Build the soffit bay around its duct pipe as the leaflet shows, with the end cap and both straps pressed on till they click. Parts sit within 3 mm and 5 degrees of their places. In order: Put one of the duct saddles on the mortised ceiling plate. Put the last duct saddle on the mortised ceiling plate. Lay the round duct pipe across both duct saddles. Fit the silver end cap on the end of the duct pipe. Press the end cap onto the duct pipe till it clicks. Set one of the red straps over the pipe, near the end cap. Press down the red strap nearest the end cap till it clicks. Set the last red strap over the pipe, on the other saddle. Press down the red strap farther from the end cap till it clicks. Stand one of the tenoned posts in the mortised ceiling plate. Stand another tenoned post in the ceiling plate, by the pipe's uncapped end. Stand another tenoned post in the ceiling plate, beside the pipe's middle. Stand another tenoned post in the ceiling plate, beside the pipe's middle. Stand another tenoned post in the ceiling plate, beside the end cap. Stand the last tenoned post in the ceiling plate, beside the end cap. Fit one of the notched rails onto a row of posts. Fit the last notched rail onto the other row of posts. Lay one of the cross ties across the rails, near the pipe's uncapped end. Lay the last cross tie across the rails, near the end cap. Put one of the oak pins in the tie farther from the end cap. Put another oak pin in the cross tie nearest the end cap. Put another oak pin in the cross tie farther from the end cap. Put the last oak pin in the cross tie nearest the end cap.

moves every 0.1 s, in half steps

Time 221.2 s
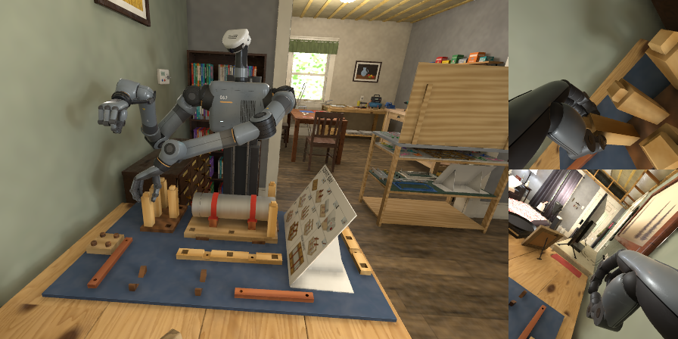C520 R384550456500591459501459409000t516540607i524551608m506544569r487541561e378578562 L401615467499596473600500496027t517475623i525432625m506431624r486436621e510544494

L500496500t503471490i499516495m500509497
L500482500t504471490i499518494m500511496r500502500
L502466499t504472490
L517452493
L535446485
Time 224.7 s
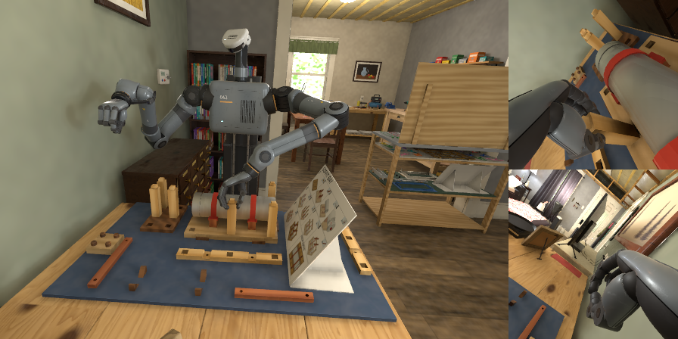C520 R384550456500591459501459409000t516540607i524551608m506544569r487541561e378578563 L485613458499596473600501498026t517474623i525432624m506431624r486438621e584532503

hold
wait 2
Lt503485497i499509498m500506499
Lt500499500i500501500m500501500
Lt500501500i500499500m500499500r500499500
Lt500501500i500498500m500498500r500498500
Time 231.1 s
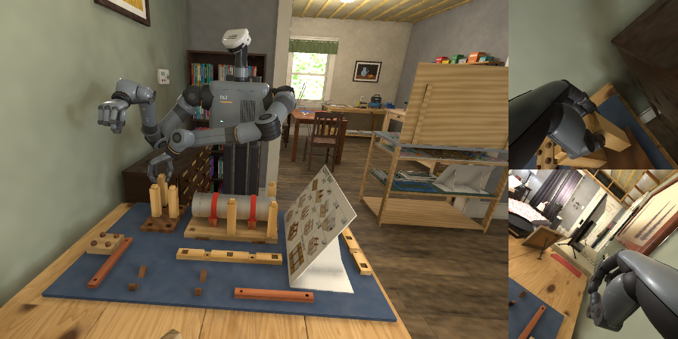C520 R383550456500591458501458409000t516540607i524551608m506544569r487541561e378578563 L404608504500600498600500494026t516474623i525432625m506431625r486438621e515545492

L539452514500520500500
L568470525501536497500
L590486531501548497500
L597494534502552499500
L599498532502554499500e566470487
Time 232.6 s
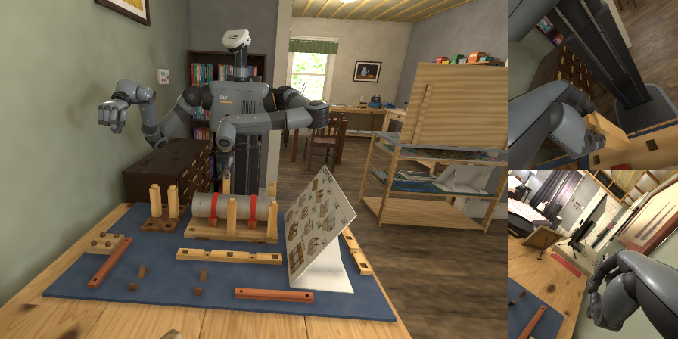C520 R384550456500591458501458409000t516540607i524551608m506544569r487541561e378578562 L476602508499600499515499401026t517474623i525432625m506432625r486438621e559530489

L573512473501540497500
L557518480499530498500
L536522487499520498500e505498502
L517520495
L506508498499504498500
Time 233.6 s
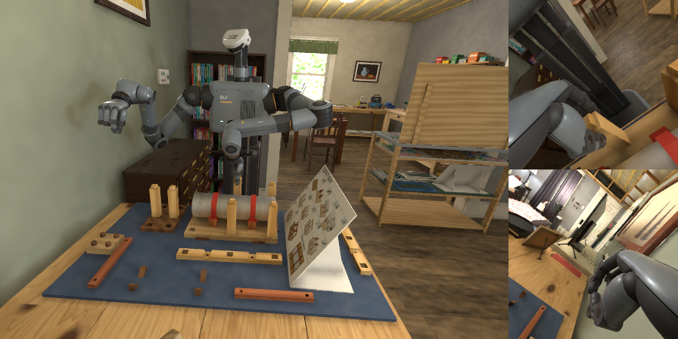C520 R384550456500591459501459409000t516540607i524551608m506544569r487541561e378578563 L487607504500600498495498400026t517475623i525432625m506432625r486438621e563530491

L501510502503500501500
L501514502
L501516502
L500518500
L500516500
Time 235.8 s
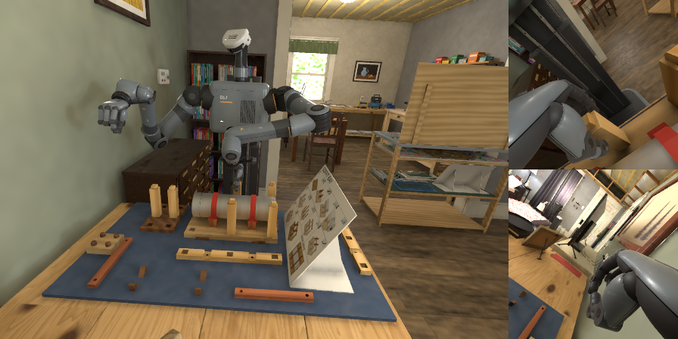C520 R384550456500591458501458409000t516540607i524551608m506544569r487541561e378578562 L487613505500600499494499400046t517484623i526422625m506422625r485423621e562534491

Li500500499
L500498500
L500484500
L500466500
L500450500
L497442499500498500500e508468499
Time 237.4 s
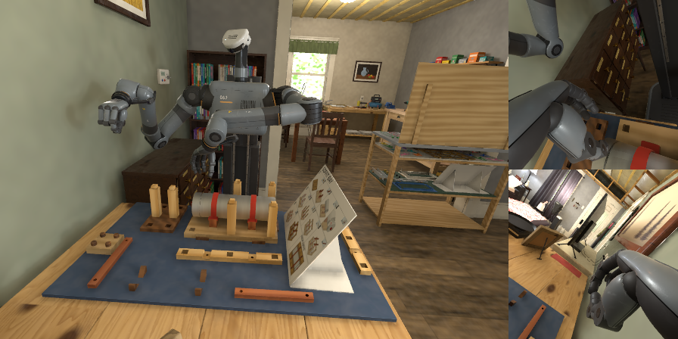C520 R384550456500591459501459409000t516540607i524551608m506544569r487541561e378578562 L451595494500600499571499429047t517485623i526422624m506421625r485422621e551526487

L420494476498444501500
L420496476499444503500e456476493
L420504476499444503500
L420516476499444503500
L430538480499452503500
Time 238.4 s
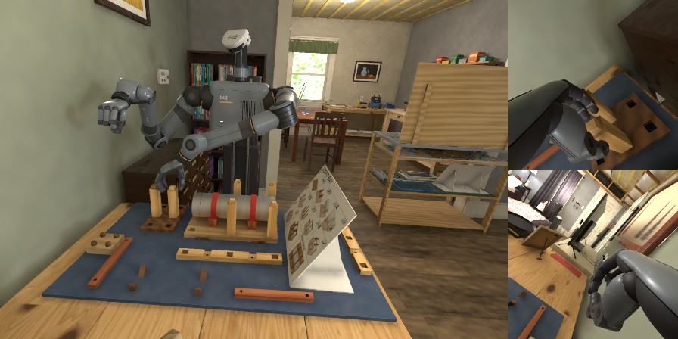C520 R384550456500591459501459409000t516540607i524551608m506544569r487541561e378578562 L421611484500600500600500495047t517485623i526422624m506421625r485422621e528532486

L500526500
L500508500499500503500
hold
hold
Lt500497500i500502500m500504499r500503500
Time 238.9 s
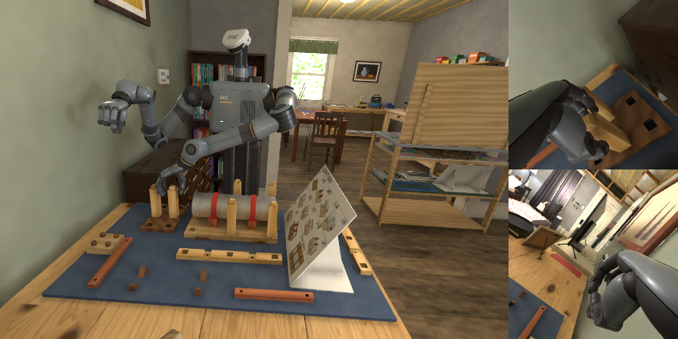C520 R384550456500591459501459409000t516540607i524551608m506544569r487541561e378578562 L421614484499600499600501496047t517485623i526422624m506421625r485422621e528534487

Lt500492500i499508500m500509499r501509500
Lt500488500i499511500m500512499r501513500
Lt500489500i499511500m500512500r501512500
Lt500491500i499509500m500504500r501506499
Lt501492498i500503499m500501499r500500499
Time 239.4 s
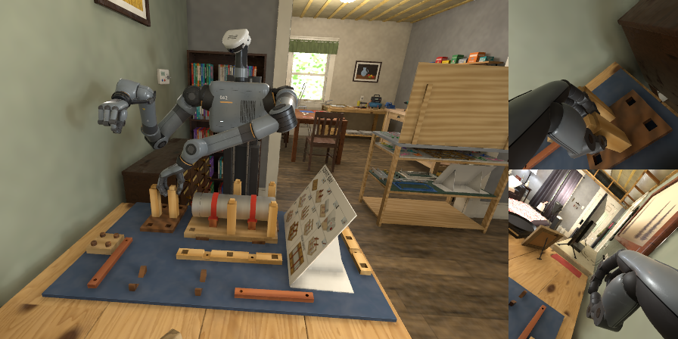C520 R384550456500591458501458409000t516540607i524551608m506544569r487541561e378578562 L421614484499600499600501496028t517477624i525432625m506432625r486436621e528534487

Lt502479493i499507497m500504497
Lt503470489i499513495m500508497
L500498500t503473491i499515496m500509497
L501486502t503473491i499518495m500513497r500503500
L500472500m500513496
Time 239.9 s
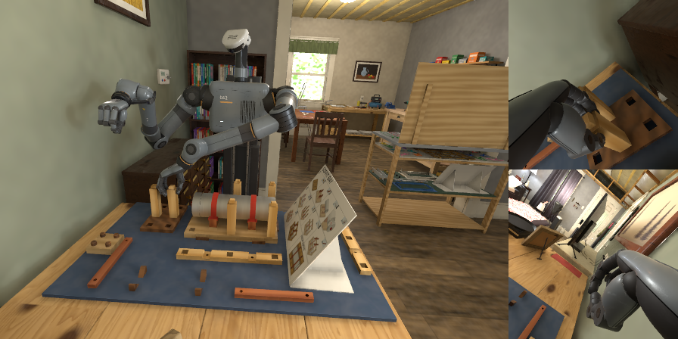C520 R384550456500591459501459409000t516540607i524551608m506544569r487541561e378578562 L421613484499600499600501496026t516473623i526431624m506430625r486435621e528534487

L499454494
L500442480e504454494
L504456448
L509476420
L521490408
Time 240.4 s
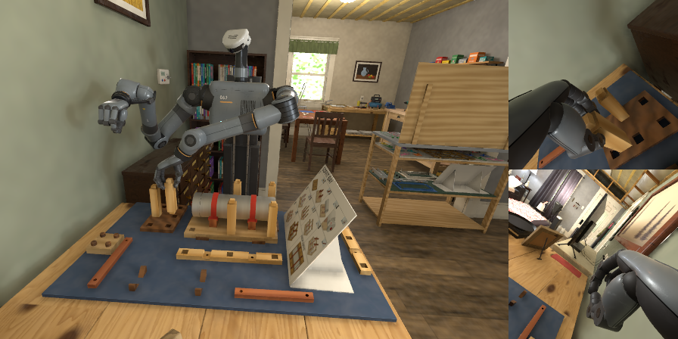C520 R384550456500591458501458409000t516540607i524551608m506544569r487541561e378578562 L422603474499600499600501496026t516474623i526431624m506431625r486437620e529526485

L537494414
L562496436
L581498461499500498500e560494498
L585504479e568492501
L575512487e558498503
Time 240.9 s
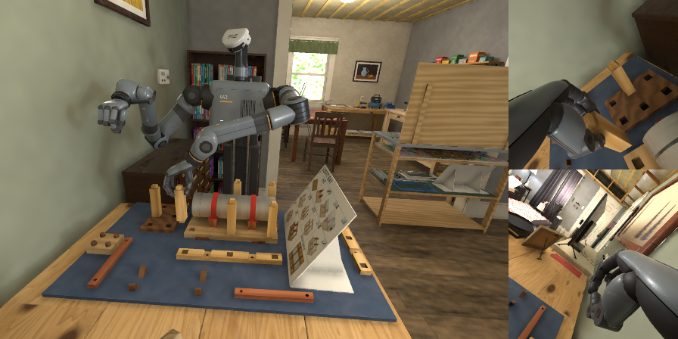C520 R384550456500591458501458409000t516540607i524551608m506544569r487541561e378578563 L438602459500600499600500496026t516474623i525431624m506431625r486437620e541526485

L550520494e539506505
L524522496e519508503
L509518501e503510501
Le500502500
Lt505472490
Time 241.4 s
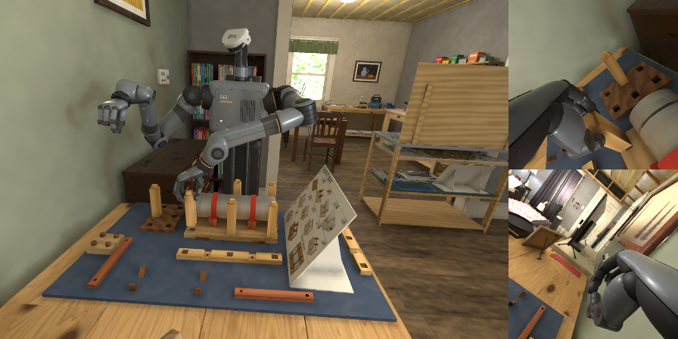C520 R383550456500591458501458409000t516540607i524551608m506544569r487541561e378578563 L445606458500600499600500496026t516474623i525431624m506431625r486437620e547528486

hold
hold
hold
L503504501499500503500
L505508502498500505500
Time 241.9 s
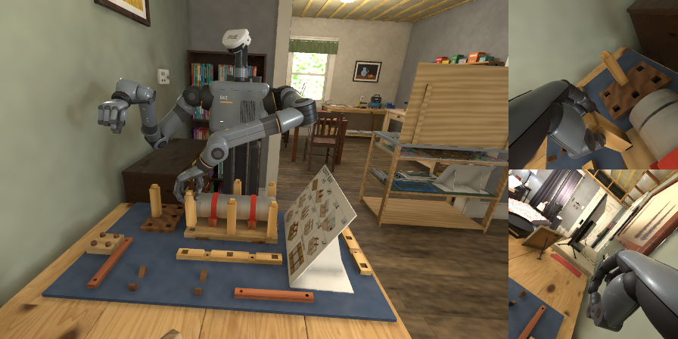C520 R384550456500591459501459409000t516540607i524551608m506544569r487541561e378578562 L446607458499600499600500496026t517474623i526431624m506431625r486437620e547528486

L506514504
L503516503499500503500
L501516502
L500516500
L500516500
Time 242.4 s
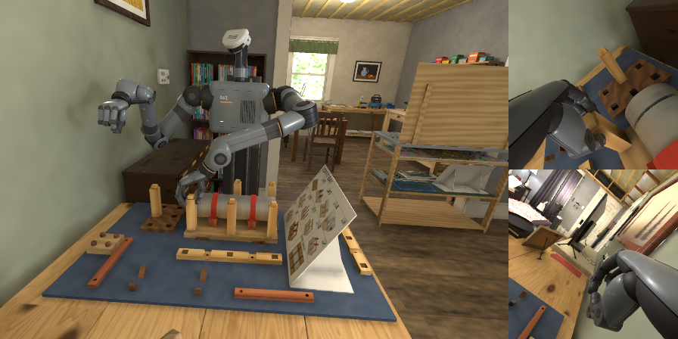C520 R384550456500591459501459409000t516540607i524551608m506544569r487541561e378578562 L446611458497600498600503496026t517474623i526431624m506431625r486437620e548531487

L500514500
hold
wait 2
Lt503479494i499513497m500509497
Lt501493498i500505499m500503499
Lt500501500i500499500m500499500r500499500
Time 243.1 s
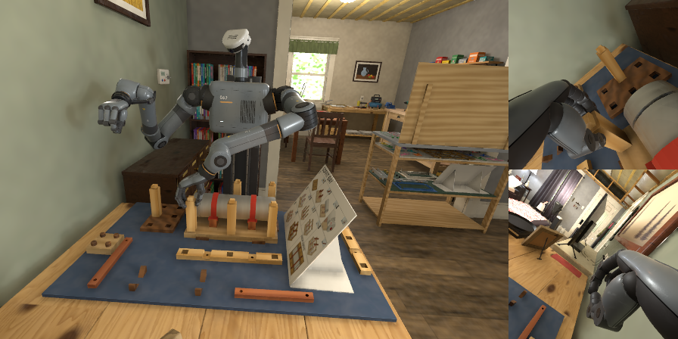C520 R384550456500591458501458409000t516540607i524551608m506544569r487541561e378578562 L446613458497600498600503496027t517474623i526431625m506431625r486437620e548532487

Lt500501500i500499500m500499500r500498500
Lt500501500i500498500m500498500r500497500
Lt500502500i500498500m500498500r500497500
Lt500506500i501495500m500495500r499493500
Lt500509500i501492500m500493500r499489500
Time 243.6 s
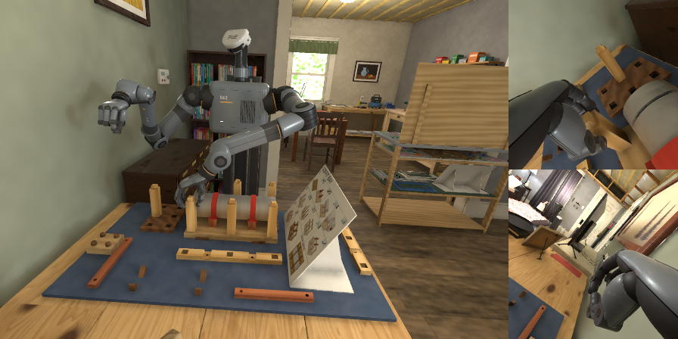C520 R384550456500591459501459409000t516540607i524551608m506544569r487541561e378578562 L446613458497600498600503496037t517479623i526426625m506426625r485431621e548532487

Lt500507500i501494500r499489500
Li500498500
hold
hold
L500498500m500501499
L500486500
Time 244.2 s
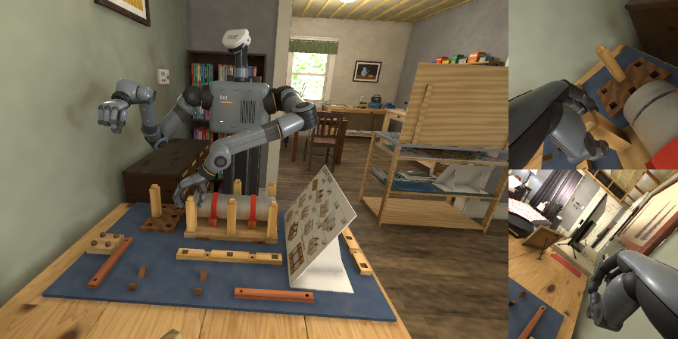C520 R384550456500591459501459409000t516540607i524551608m506544569r487541561e378578562 L446613458497600498600503496046t517485623i526422625m506422625r485422621e548532487

L500468500
L500452500e508470499
L497442503e506464498
L477442517
L453450531499500498500
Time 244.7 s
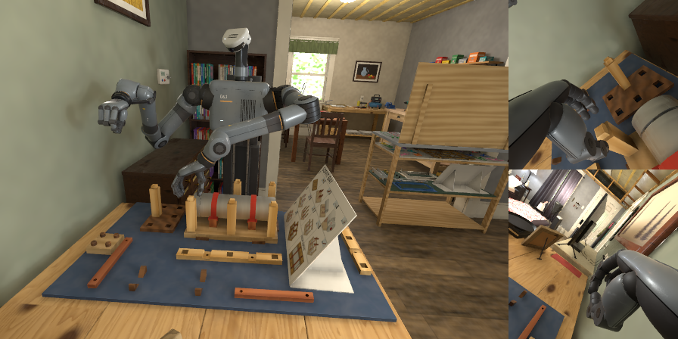C520 R384550456500591459501459409000t516540607i524551608m506544569r487541561e379578563 L445601460497600498600503496046t517485623i526422625m506422624r485422621e549525486

L429466542
L415480550501500497500e437488495
L411488556e427492497
L413488555501500497500e425494502
L413488555e420494506
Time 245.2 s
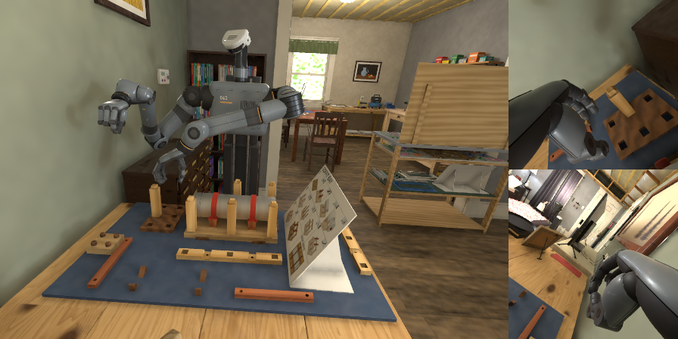C520 R384550456500591459501459409000t516540607i524551608m506544569r487541561e378578562 L423595473500600498600500496046t517485623i526422625m506422624r485422621e531522485

L414490552
L419506550500500500500
L429520543499500498500
L454542529
L478560514
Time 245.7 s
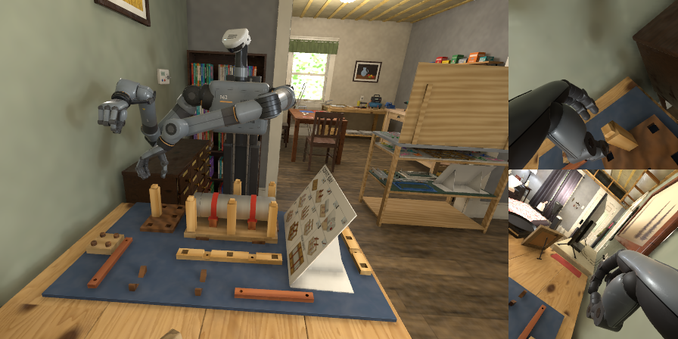C520 R383550456500591459501459409000t516540607i524551608m506544569r487541561e378578563 L403598484502600498600498496046t517485623i526422625m506422624r485422621e512525489

L495568504
L500564500e489532509
L500554500e491526508
L500540500e492522506
L500522500
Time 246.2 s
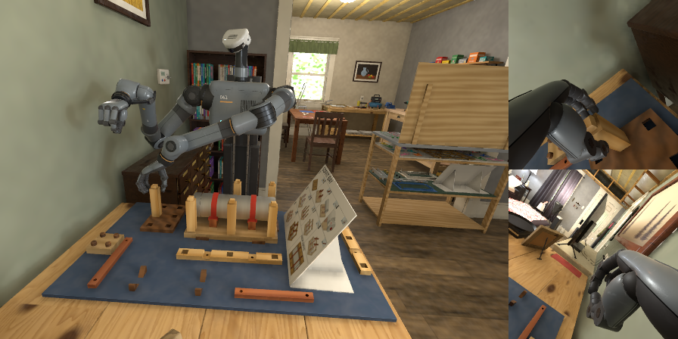C520 R384550456500591459501459409000t516540607i524551608m506544569r487541561e378578563 L402614485501600498600499496046t517485623i526422625m506422624r485422621e509533492

hold
hold
hold
Lt500497500i500503500m500502500r500502500
Lt500492500i499508500m500508500r501508500
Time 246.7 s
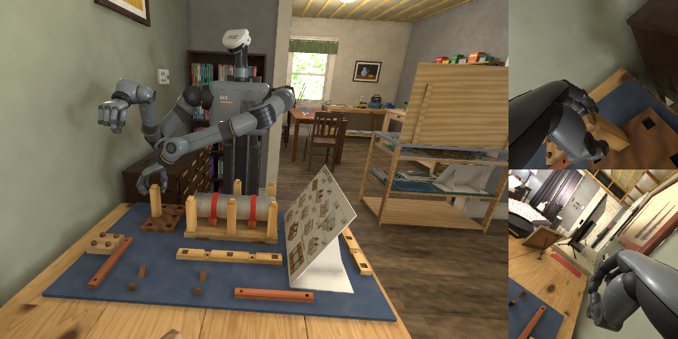C520 R384550456500591458501458409000t516540607i524551608m506544569r487541561e378578562 L402614485501600498600499496043t517484623i526424625m506424624r485423621e509534492

Lt500488500i499512500m500511500r501511500
Lt500489500i499512500m500511500r501511500
Lt500491500i499506500m500504500r500504500
Lt501496499i500503499m500500499r500504500
Lt502483495i499508497m500503498
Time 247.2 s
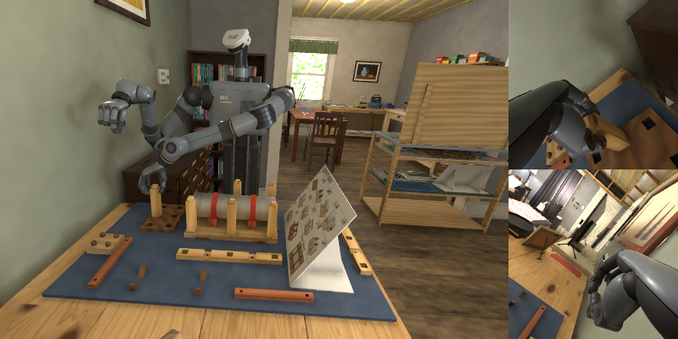C520 R384550456500591458501458409000t516540607i524551608m506544569r487541561e378578562 L402614485501600498600499496029t517476624i525432625m506431624r486435621e509534492

Lt503473490i499515494m500507497
L500498500t503472490i499517494m500508497
L500486500t503472490i498520494m500511497r500502500
L503470501
L508452508
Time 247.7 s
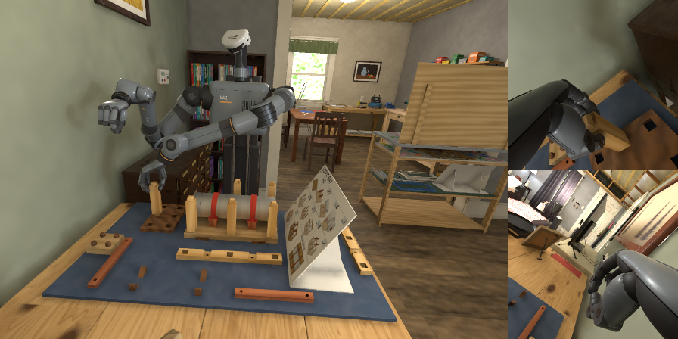C520 R383550456500591459501459409000t516540607i524551608m506544569r487541561e378578562 L402610485501600498600499496026t516474623i525432625m506431625r486438621e509532491

L515444520t505472490
L531456546
L550478570
L562494578e555494485
L568498573
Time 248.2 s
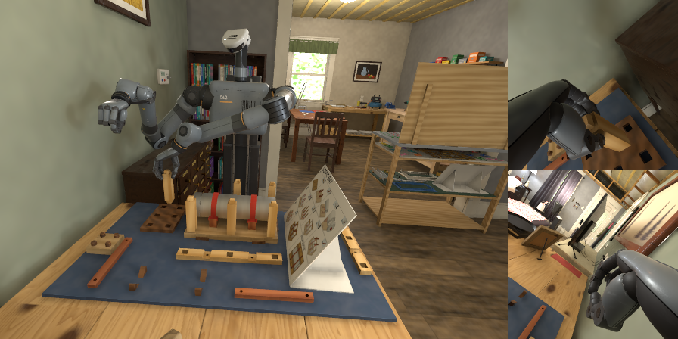C520 R384550456500591458501458409000t516540607i524551608m506544569r487541561e378578563 L414602500500600498600500496026t516474623i525432625m506431625r486438621e521527487

L579498557
L589500540
L595500518501502497500
L597502502
L590508492
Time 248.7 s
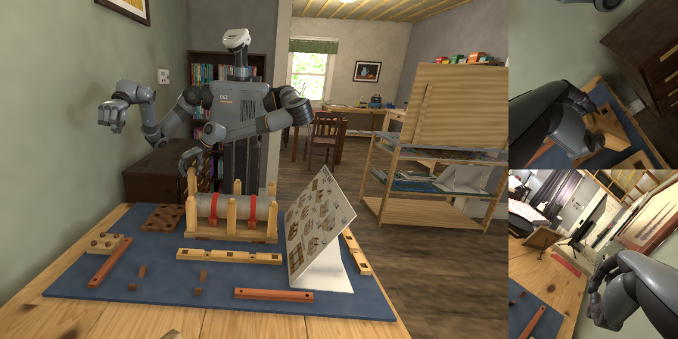C520 R384550456501591458501458409000t516540607i524551608m506544569r487541561e378578563 L438602507501600498600499495026t516474623i525432625m506431625r486438621e543528486

L577514491e571486509
L553522492
L528524494
L511516500
hold
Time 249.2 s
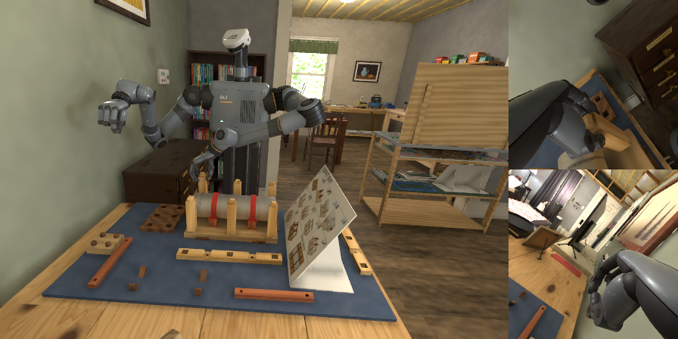C520 R384550456500591459501459409000t516540607i524551608m506544569r487541561e378578563 L448607506501600498600499495026t516474623i525432625m506431625r486438621e554528487

L500500500
hold
L500500500
L501504502498498501500
L501510502499496503500
L502514504499496503500
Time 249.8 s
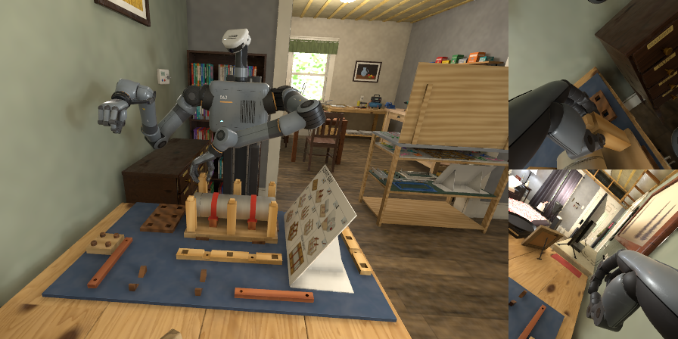C520 R384550456500591459501459409000t516540607i524551608m506544569r487541561e378578563 L448608506501600498600499497026t516474623i525432625m506431625r486438621e555530488

L501514502497496503500
L501518502
L500518500t506472491m500512496
L500516500
L500514500
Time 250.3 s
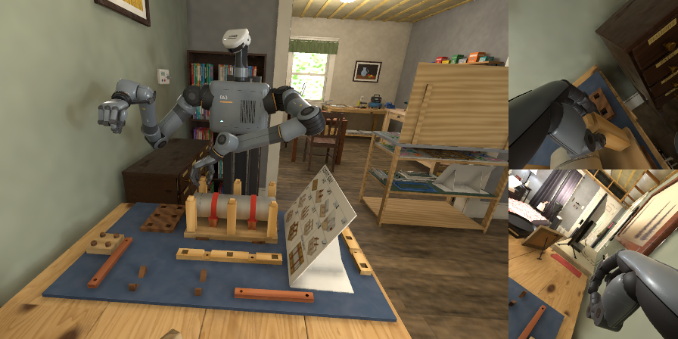C520 R384550456500591459501459409000t516540607i524551608m506544569r487541561e378578563 L448612506499600496600501498026t517474623i525432625m506432625r486438621e555536489

hold
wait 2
Lt503478493i499515496m500508497
Lt501492498i500505499m500503499
Lt500501500i500499500m500499500r500499500
Lt500501500i500499500m500499500r500498500
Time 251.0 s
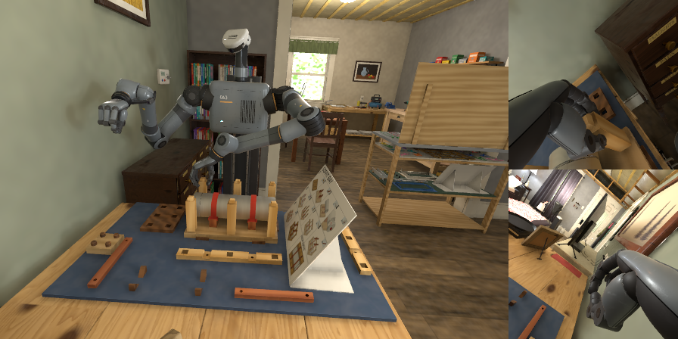C520 R384550456500591459501459409000t516540607i524551608m506544569r487541561e378578563 L448613506499600496600501498029t517476623i526431625m506430625r486437621e555536489

Lt500502500i500498500m500498500r500497500
Lt500502500i500498500m500498500r500497500
Lt500505500i500495500m500495500r499493500
L500500500t500507500i501493500m500493500r499489500
Li500495500m500495500r499490500
